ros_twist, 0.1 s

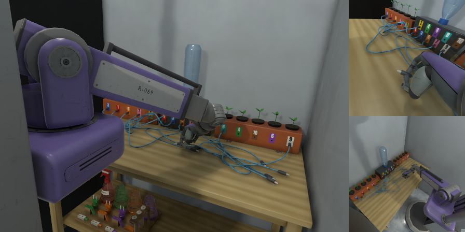R 542 -109 34, -21 38 -90, 88 48 0, 0, tips 18 37 104, 19 58 102, 7 32 78, -8 29 70, -16 30 61. Base. Camera -304 -407 444, 89 35 -30, 38 -92 5

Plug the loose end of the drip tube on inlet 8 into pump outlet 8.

twist: {linear: {x: 0.124, y: 0.000, z: 0.055}, angular: {x: 0.03, y: -0.19, z: -1.12}}
gripper: {position: 0.000}
thumb: {thumb_x: 0.012, thumb_y: 0.020, thumb_z: -0.030}
index: {index_x: 0.009, index_y: -0.018, index_z: -0.029}
middle: {middle_x: 0.000, middle_y: -0.001, middle_z: -0.012}
ring: {ring_x: 0.000, ring_y: -0.003, ring_z: -0.011}
little: {little_x: 0.000, little_y: 0.000, little_z: 0.000}
cmd_vel: {linear: {x: 0.000, y: 0.000}, angular: {z: 0.00}}
